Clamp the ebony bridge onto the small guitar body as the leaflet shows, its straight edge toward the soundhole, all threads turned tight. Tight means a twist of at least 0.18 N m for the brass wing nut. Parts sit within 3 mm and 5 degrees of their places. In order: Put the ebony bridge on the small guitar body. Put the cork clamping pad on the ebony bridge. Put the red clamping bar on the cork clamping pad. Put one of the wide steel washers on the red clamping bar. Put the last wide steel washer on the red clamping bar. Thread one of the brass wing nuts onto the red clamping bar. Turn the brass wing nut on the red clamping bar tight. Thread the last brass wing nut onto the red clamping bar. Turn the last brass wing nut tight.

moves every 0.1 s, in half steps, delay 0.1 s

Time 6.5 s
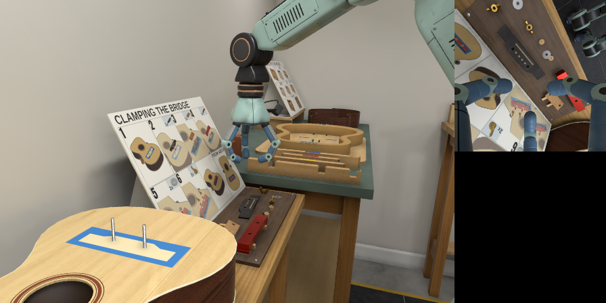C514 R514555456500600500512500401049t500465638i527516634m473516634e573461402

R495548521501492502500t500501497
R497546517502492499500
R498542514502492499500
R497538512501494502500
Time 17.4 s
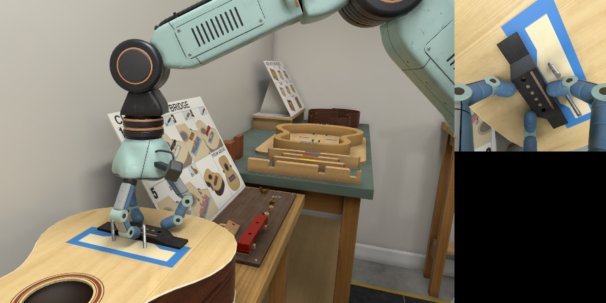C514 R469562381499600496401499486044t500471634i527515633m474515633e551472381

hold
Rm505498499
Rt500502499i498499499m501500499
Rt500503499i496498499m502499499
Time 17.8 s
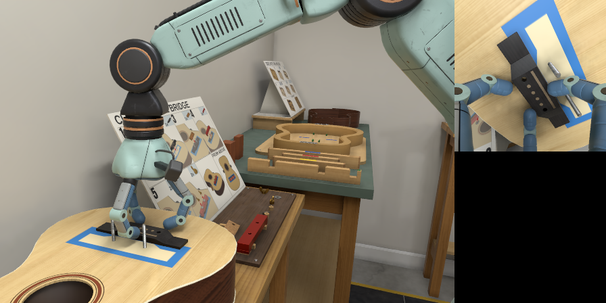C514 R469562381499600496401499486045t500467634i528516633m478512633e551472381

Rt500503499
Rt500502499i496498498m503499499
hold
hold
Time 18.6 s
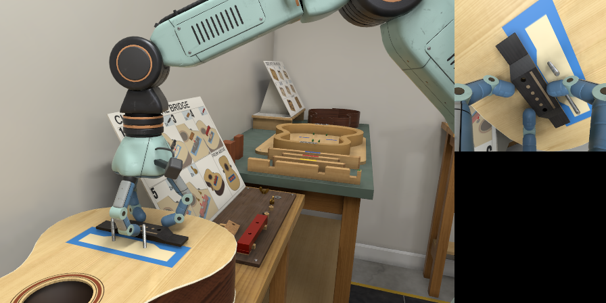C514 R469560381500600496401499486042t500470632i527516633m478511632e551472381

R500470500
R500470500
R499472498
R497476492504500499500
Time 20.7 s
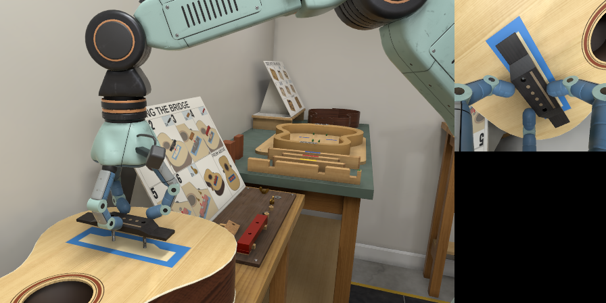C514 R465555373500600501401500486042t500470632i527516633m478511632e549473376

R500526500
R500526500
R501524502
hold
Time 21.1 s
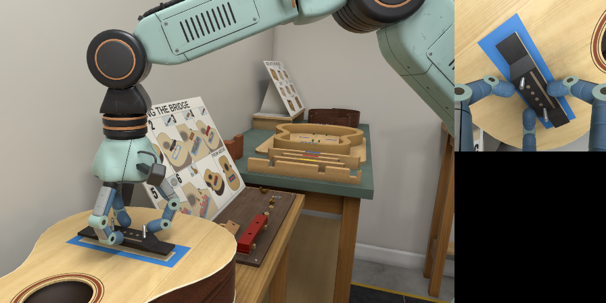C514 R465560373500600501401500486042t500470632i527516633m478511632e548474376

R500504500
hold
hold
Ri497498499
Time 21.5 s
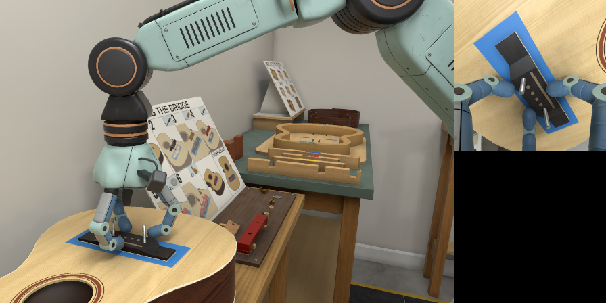C514 R465562373500600500401500486042t500470632i527516632m478511632e548475376

Rt500500501i498499500m500502500
R500502500502500499500t500498501i501500502m496504502
Rt500497502i502501503m493506503
Rt500497501i503502503m493506503
Rt500498501i502502503m495503502
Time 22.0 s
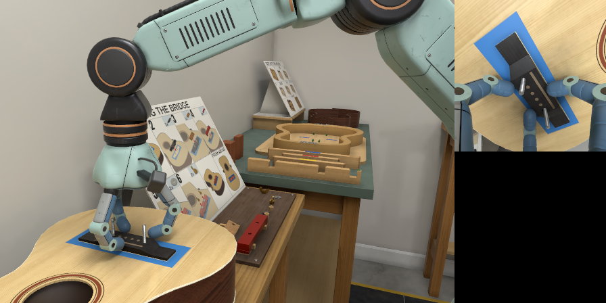C514 R465562373500600501401500486046t500468633i528516633m475514634e547475376

hold
hold
R500480500t500495507i508504511m492505511
R500458500t500490512i508504510m492505511
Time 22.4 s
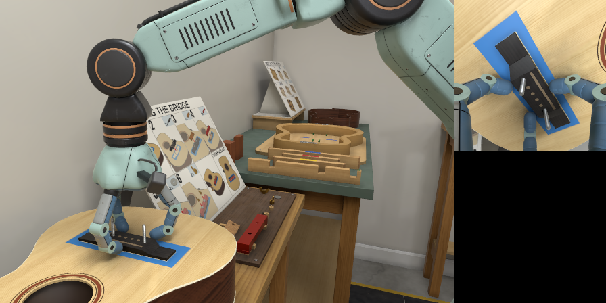C514 R465562373500600501401500486054t500466635i531518637m470517636e547475376

R500446500
R501446502
R511446515499498498500
R525452534499494498500
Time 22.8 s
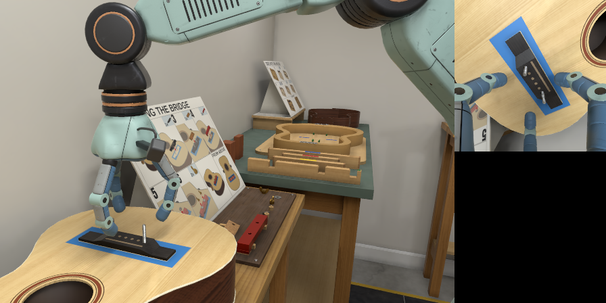C514 R465551374500600501401500486072t500457646i538522646m462522647e550472376

R541466559500492500500
R553486575500492500500
R559498584500492500500
R557504585500494500500
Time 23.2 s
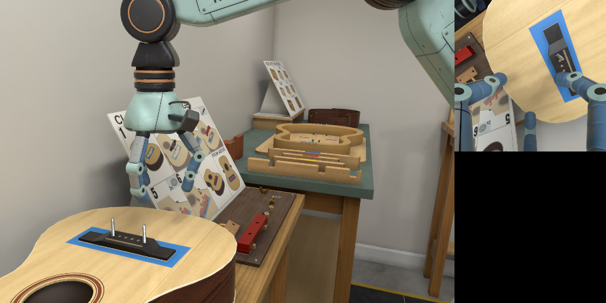C514 R475545387500600500402500480072t500456646i538522646m462522647e558466381

R559510584500494500500
R559518584500492500500
R556526580502490499500
R555536579500490497500
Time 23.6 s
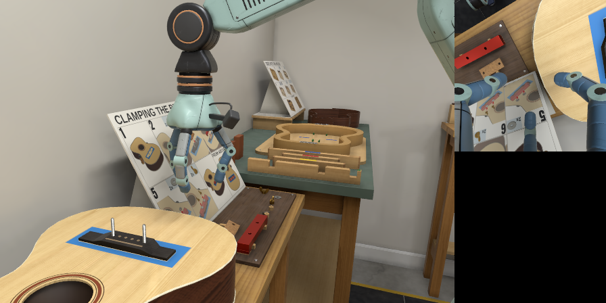C514 R488548405499600500403499475072t500456646i538522646m462522647e567460386

R550550572500490500500
R545562561500492500500
R537578550502492499500
R526586536502490499500
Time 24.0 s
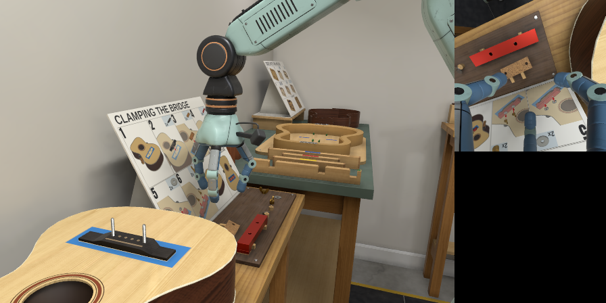C514 R498560420499600499405499468072t500456646i538522646m462522647e570459390

R515576521
R506556508501496502500
R501530502
hold
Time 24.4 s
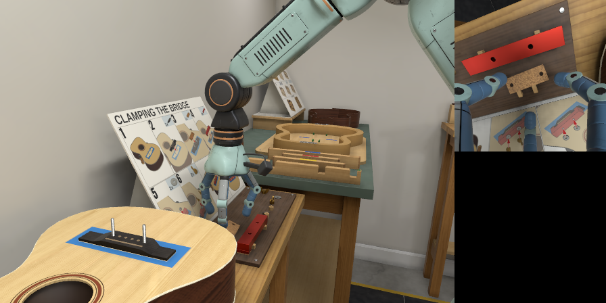C514 R501574424499600500407499463072t500456646i538522646m462522647e566462394

hold
hold
R500514500500498497500
R498530501500496497500
R498534501
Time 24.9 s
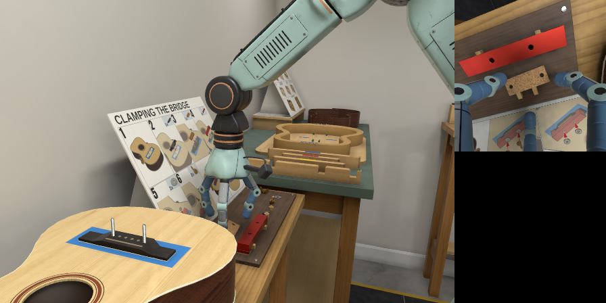C514 R501576423500600500407500463072t500456646i538522646m462522647e565463395

R501528502
R504516509
R507508520
R509502526
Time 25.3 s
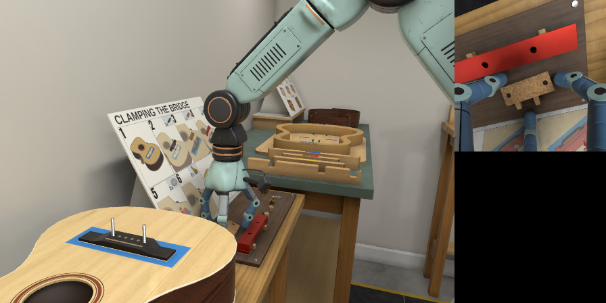C514 R501582424500600500408501462072t500456646i538522646m462522647e562465396

R508500524
R509498523
R509500523
R508500524
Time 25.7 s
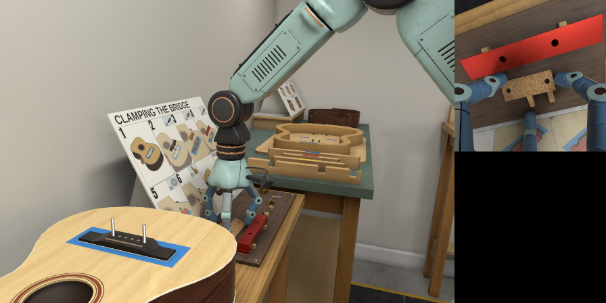C514 R503582430500600500408500462072t500456646i538522646m462522647e562466398

R509500526
R508500524
R509500523
R509500523
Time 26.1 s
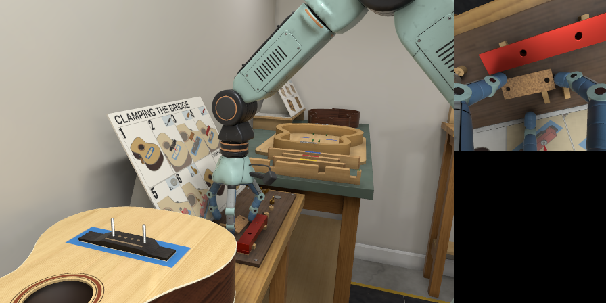C514 R505582435500600500408500462072t500456646i538522646m462522647e563466400

R508500524
R509500526
R510500525
R509500523
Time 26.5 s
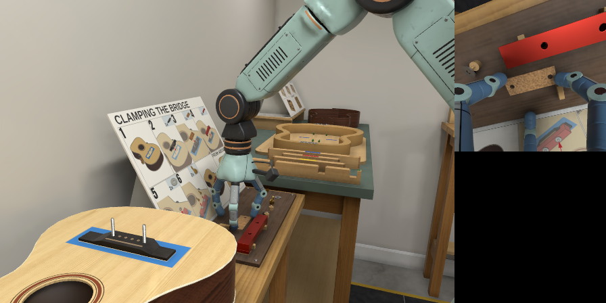C514 R507582440500600500408500462072t500456646i538522646m462522647e563467402

R508500524
R507500522
R508502521i499500501
R505502514
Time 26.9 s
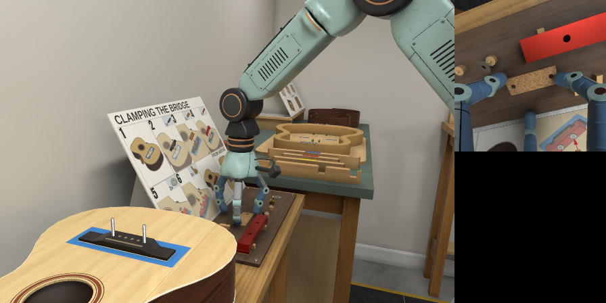C514 R509582445500600500408500462072t500456646i539522646m462522647e564467404

hold
R500502500
Ri498499500
R500500500501502502500t500504495i494496494m505497493
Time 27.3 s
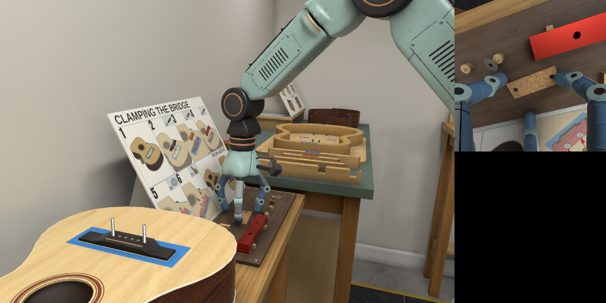C514 R510582447500600500408500462072t500456646i539523647m462522647e564467405

R499494498501510502500t500509492i489494487m510494486
R500488497500520500500t500510487i491494487
R499488496502534499500t500509495i496498499m504498500
R498492494502548499500t500498500i499499497m501500498
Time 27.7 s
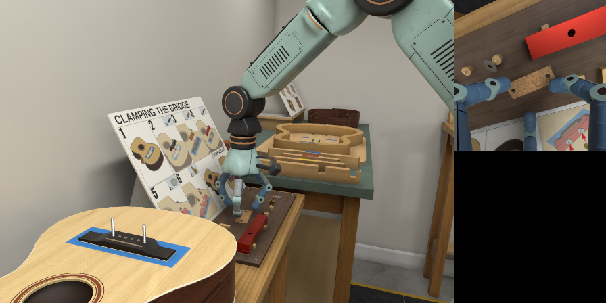C514 R510580447500600500405500469051t500465638i528517636m471516635e565467404

R500496493500556500500t500498500
R500498493500560500500t500499497
R501498494500550500500t500505496i497498498m503498498
R499498496500536500500t500510496i490494494m511493494
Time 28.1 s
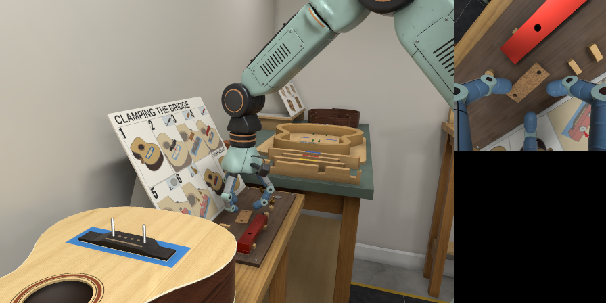C514 R510579445500600501400500509049t500466636i527516633m473516633e565466403

R500498497500518500500t500501499i501501500m499500500
Rt500497499m496502501
hold
Rt500498500
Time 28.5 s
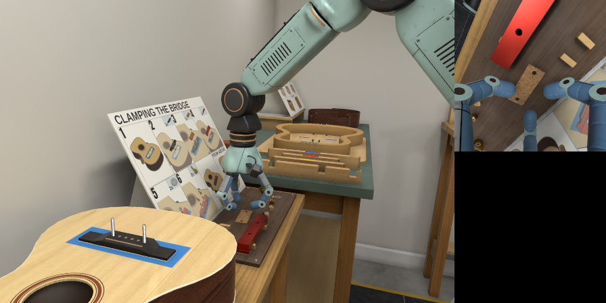C514 R510579445500600500403500525043t500470633i525514632m475514632e565466403

hold
hold
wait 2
R501516504
R500532507
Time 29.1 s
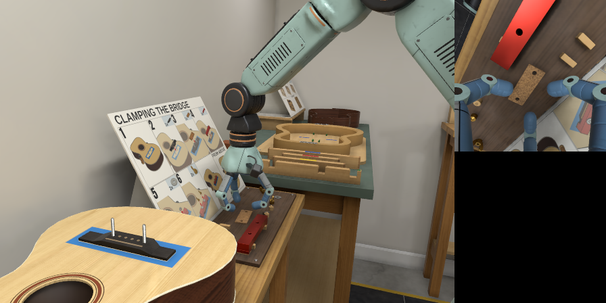C514 R510579445500600500403500525048t500468633i528516633m472516633e565466403

R499534506
R500526503
R500514500
hold
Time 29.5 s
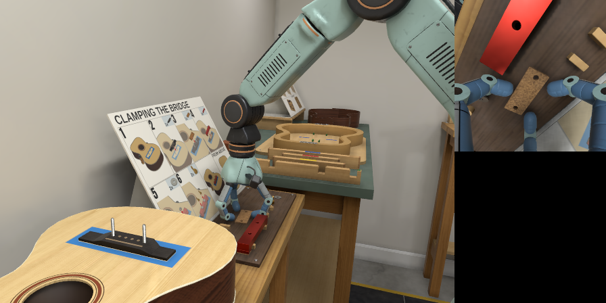C514 R510586446500600500403500525048t500468633i528516633m472516633e563468405

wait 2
Rt500505500i496497500m504497500
hold
Ri495497500m504498500
Rt500506500i495497500m505498500
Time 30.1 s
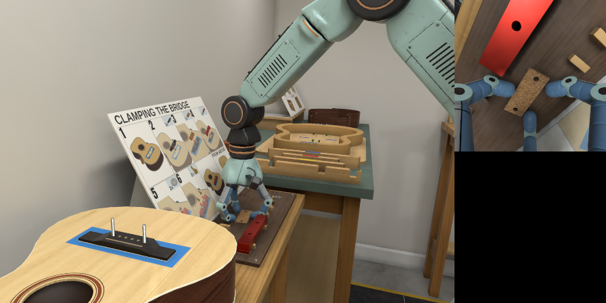C514 R510586446500600500403500525042t500471633i525514633m475514633e563469405

Rt500506500i495498500m505498500
Rt500500499i499500500m504497500
Rt500499499m505496499
Ri501499499m505496499
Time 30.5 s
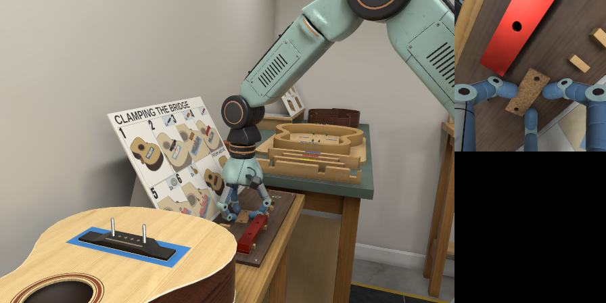C514 R510586446500600500403500525035t500474633i521514634m479514634e563469405

Rt500502499i497498498m501498498
Rt500504499i496497498m501498498
hold
Rt500503499i498497499
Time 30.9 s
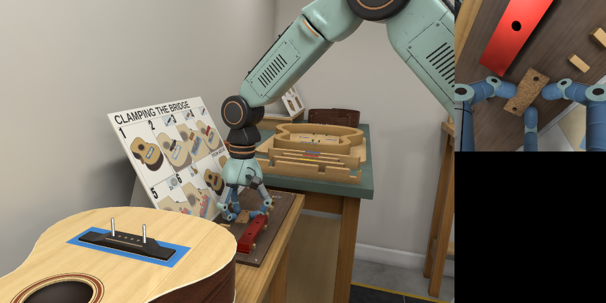C514 R510586446500600500403500525033t500473633i520513632m481512632e563469405

hold
hold
R500490500
R500476500
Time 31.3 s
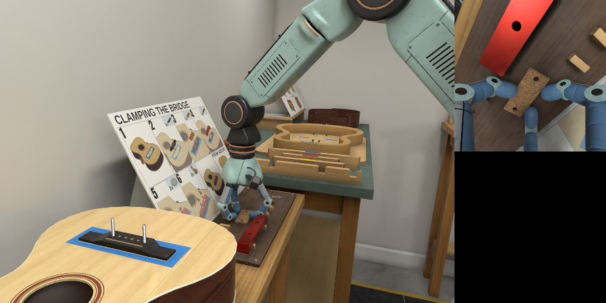C514 R510586446500600500403500525032t500473633i519513632m482512632e563469405

R500462500500494500500i500496499
R498448497500484500500
R491426487500470500500
R481408474502458499500i498498499m501498499
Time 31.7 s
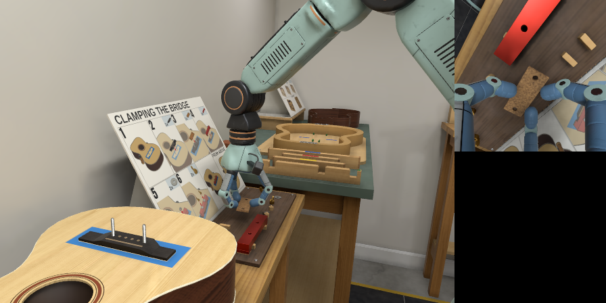C514 R509576445500600500401500517032t500472633i519512632m482512632e566465403

R471406457502450499500
R462420441502448499500
R451436427500446497500
R448452419500448497500
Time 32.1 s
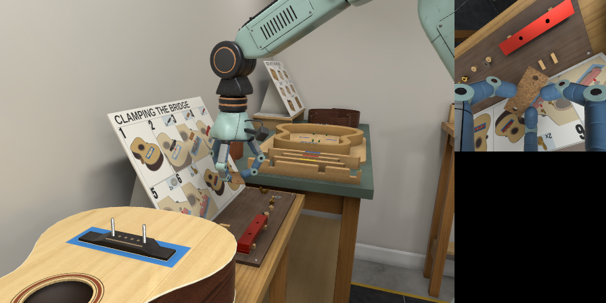C514 R502557435500600503402501479031t500472633i519512632m482512632e571460396

R443466412500452497500
R441476409502454499500
R439486406499456498500
R442492406499458498500
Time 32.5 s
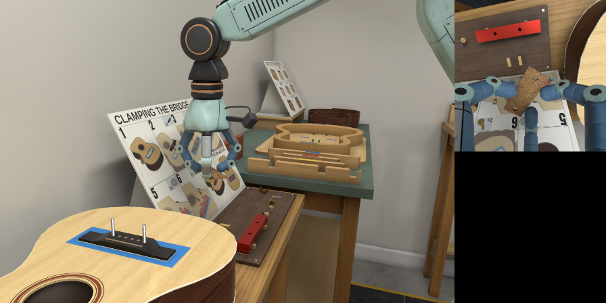C514 R488550413501600504418504443031t500472633i518512632m482512632e566461388

R440498405499460498500
R440502405500462497500
R440504408502462499500
R439504406500460500500
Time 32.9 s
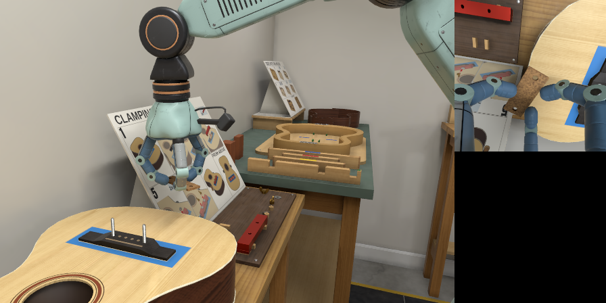C514 R477550395502600505436506424031t500472633i518512632m482512632e560465384

R442502406499462498500
R444502410499464498500
R452502424499470498500
R467502448499478498500
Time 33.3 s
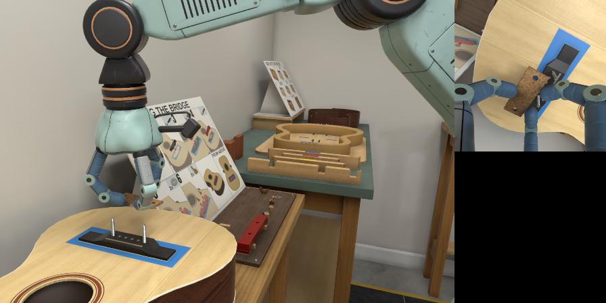C514 R464550376502600506460507409031t500472633i518512632m482512632e549473377

R483502473500488500500
R494502492
R499500498498500501500
R500500500498500501500
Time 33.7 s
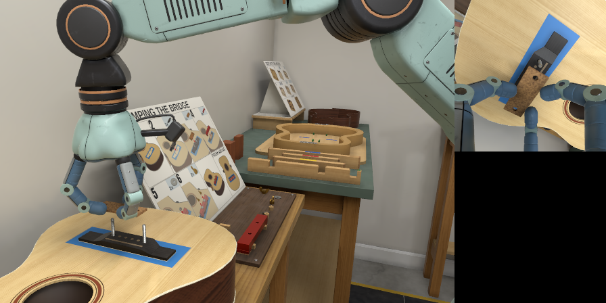C514 R461550370502600506467507406031t500472633i518512632m482512632e545478373

hold
hold
R506506498502502499500
R514514495503504498500
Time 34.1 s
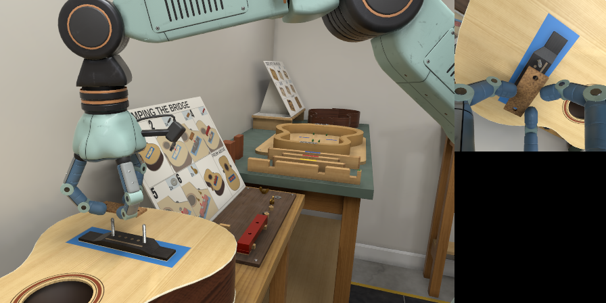C514 R461550371502600506467506406031t500472633i518512632m482512632e545477373

R514516495
R508514497500502497500
R503510500
R500508500
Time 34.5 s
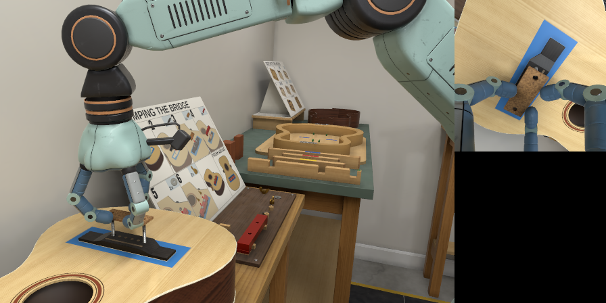C514 R463553370504600507465508407031t500472633i518512632m482512632e545477373

R500506500
R502510499
R500518500
R500524500
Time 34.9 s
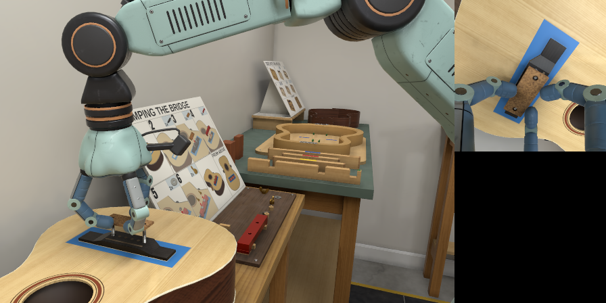C514 R463555370504600507465508407031t500472633i518512632m482512632e545477373

R500528500
R500526500
R500516500
hold
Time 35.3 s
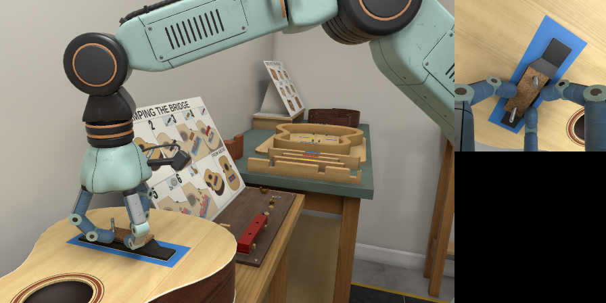C514 R463561370504600507465508407031t500472633i518512632m482512632e544478373

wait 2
Ri500499499m500498499
Rt500500499i503501500m496501500
Rt500497500i507503501m492503501
Rt500496500i509504501m491504501
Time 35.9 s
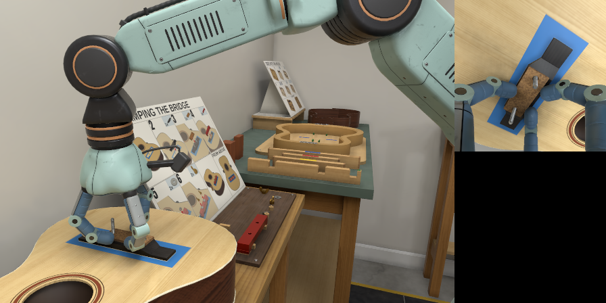C514 R463561370504600507465508407033t500473633i520512632m480512632e544478373

hold
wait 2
Rm498501501
hold
hold
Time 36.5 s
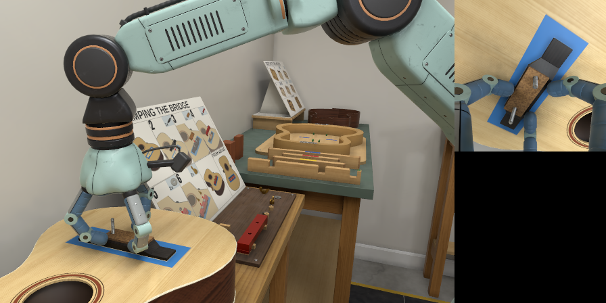C514 R463561370504600507465508407047t500468633i528516633m473516632e544478373

R500480500m498501501
R502458503500504500500
R513446515501516502500m499500500
R527448530501530504500m501500500
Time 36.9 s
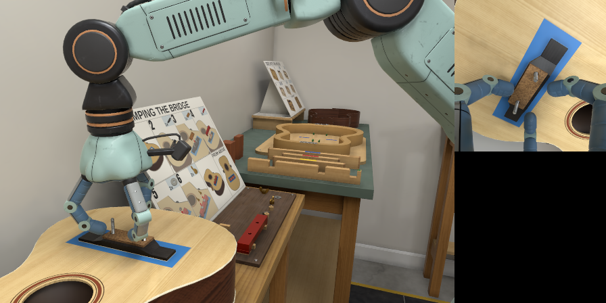C514 R464555370504600507462508408048t500469633i528516633m471516633e545477373

R551466552501544504500
R570486572500552503500t500499500
R576500581498552504500
R575506582498552504500
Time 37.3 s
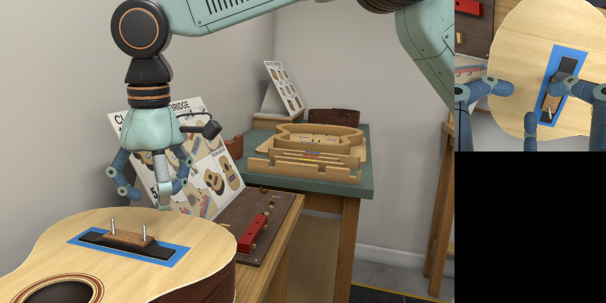C514 R476550383503600506434506425048t500468633i528516633m472516633e556467378

R575512579500552503500
R575516579501552502500
R576522581500554503500
R575528579498558501500
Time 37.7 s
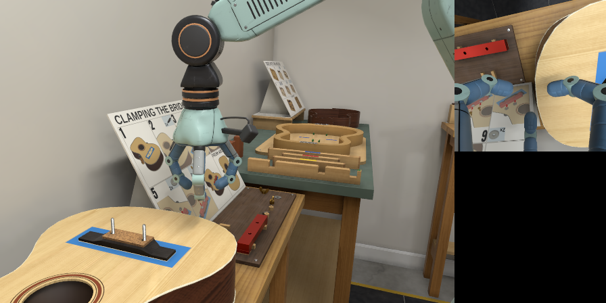C514 R492553400501600504410503457048t500468633i528516633m472516633e569459384

R571536577498560501500
R568548572498564501500
R559566561498564501500
R548578549498562501500
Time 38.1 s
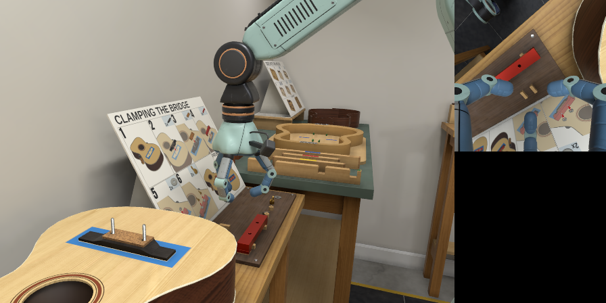C514 R507562415501600501400501502048t500468633i528516633m472516633e576455388

R531572532500550500500
R513556515501534502500
R505534504501518502500
hold
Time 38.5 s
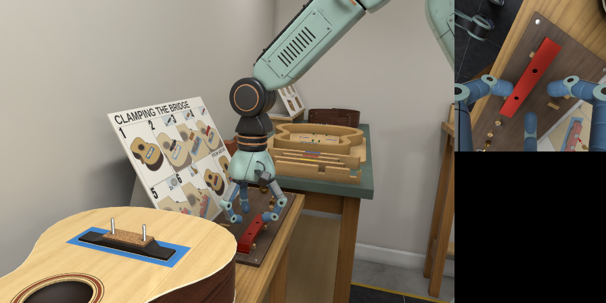C514 R513577421500600500406500534048t500468633i528516633m472516633e572458392

hold
hold
R497510500
R499522498
R499524498
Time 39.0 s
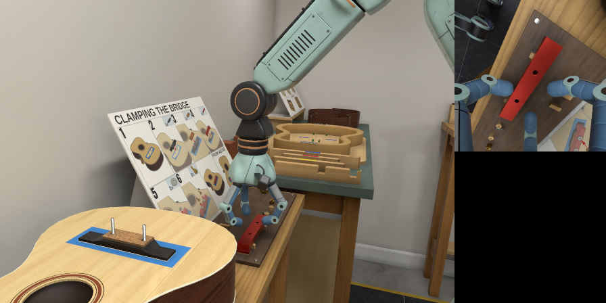C514 R513578421500600500406499535048t500468633i528516633m472516633e571459392

R500520500
R500520500
R500518500
R500512500
